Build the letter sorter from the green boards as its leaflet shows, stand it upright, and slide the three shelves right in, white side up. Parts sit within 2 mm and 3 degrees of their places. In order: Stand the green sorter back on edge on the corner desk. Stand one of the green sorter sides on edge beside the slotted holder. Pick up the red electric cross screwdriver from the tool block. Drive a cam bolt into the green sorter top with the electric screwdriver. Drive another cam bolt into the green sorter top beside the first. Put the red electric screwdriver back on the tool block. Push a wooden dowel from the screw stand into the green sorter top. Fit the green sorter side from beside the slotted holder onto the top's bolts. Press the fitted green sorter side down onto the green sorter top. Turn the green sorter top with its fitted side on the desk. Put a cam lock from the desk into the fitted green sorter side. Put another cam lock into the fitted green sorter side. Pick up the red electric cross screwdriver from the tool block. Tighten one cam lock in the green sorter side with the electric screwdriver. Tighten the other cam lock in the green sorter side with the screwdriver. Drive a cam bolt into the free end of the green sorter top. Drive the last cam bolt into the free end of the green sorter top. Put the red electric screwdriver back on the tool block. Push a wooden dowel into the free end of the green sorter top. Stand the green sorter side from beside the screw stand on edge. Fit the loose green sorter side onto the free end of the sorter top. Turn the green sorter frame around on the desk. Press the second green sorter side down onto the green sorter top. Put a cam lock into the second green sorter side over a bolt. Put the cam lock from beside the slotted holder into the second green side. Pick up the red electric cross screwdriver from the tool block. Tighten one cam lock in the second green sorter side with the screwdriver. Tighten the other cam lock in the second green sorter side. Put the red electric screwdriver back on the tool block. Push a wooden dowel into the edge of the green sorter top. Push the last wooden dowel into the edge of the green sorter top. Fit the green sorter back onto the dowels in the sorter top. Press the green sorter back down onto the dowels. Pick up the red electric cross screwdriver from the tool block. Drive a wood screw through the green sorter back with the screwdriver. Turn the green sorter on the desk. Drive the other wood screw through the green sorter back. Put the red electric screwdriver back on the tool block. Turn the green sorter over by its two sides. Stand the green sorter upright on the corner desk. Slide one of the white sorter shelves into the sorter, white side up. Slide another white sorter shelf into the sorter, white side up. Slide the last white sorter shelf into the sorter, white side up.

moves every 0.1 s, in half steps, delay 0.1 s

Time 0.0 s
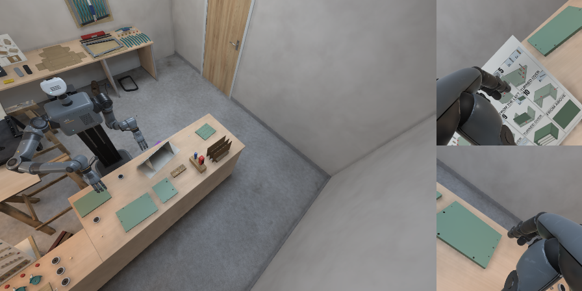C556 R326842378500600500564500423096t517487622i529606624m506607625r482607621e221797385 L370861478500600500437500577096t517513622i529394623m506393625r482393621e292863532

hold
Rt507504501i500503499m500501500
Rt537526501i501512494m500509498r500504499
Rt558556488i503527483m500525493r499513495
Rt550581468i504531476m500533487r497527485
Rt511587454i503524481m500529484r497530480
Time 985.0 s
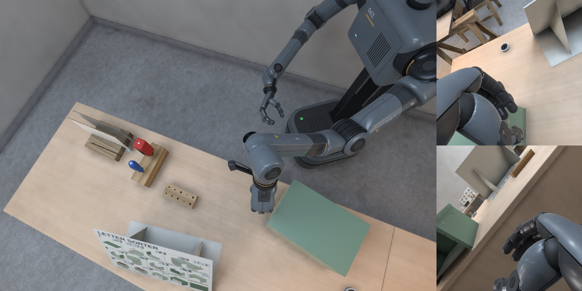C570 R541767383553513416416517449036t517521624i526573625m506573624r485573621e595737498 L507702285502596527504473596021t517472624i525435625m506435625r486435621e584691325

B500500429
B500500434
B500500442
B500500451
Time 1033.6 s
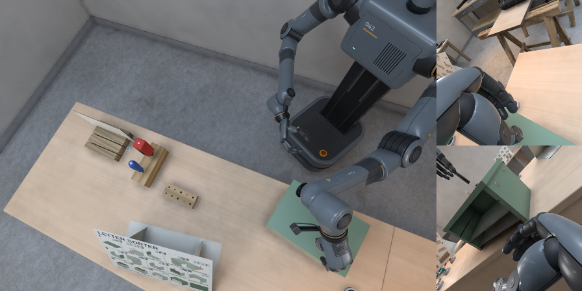C570 R564755343581513443442516420036t517521624i526573625m506573624r485573621e565735478 L554703241500600502464498593020t517471624i525435624m506435625r486435621e613686313

L495498504 B500500446
R498500503 B500500438
R499500502500502500500 L499500502 B500500432
L499500502 B500500427
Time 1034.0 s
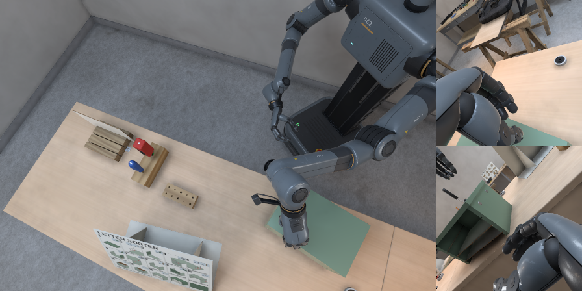C570 R551755359570513430429516432036t517521624i526573625m506573624r485573621e576734492 L524703260500600502480498598020t517471624i525435624m506435624r486435621e593685322

B500500424
L499498502 B500500423
R501500503 B500500425
B500500430
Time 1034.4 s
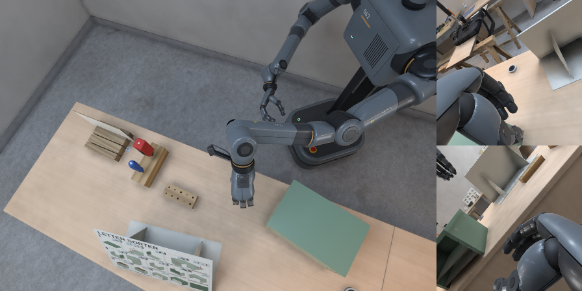C570 R539755383552513415415516450036t517521624i526573625m506573624r485573621e594734507 L489703293501600502503498600020t517471624i525435624m506435624r486435621e571685337

B500500436
R501500498 B500500444
B500500454
R499500497 L502500497 B500500465
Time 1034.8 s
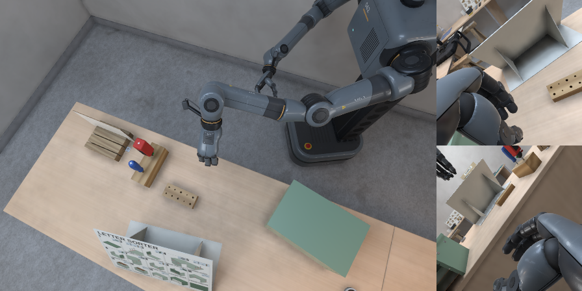C570 R533755404535513407407516467036t517521624i526573625m506573624r485573621e609734515 L467703325501600501522498598020t517471624i525435624m506435624r486435621e557685351

L503500495 B500500478
R502500497 B500500491
R503498495500498500500 L503500495 B503500498
B511500499
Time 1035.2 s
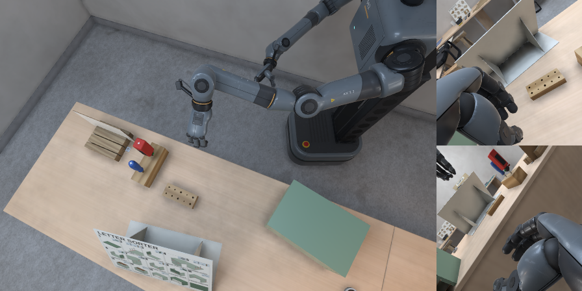C570 R532755410530513405405516473036t517521624i526573625m506573624r485573621e613735516 L462703335501600501527498596020t517471624i525435624m506435624r486435621e554686355

B520500497
R492504502 B528500495
B536500493
B544500492
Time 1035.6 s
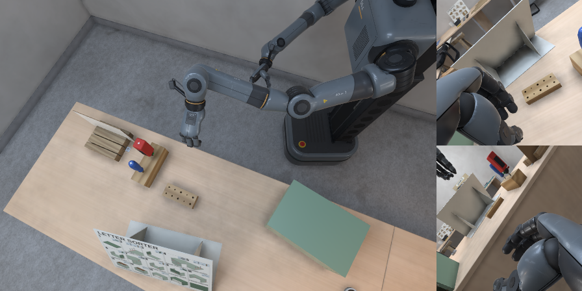C570 R525754411530513405405516473036t517521624i526573625m506573624r485573621e606735516 L454702336501600502528498596020t517471624i525435624m506435625r486435621e546686355

B550500491
B555499491
B560499489
B564499490
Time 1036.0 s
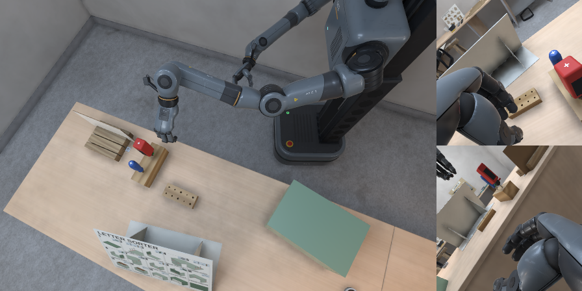C570 R499754415527513404404516476036t517521624i526573625m506573624r485573621e581735518 L427703342501600502531498595020t517471624i525435624m506435624r486435621e515686359

B567499490
B567499490
B566499490
B565499490
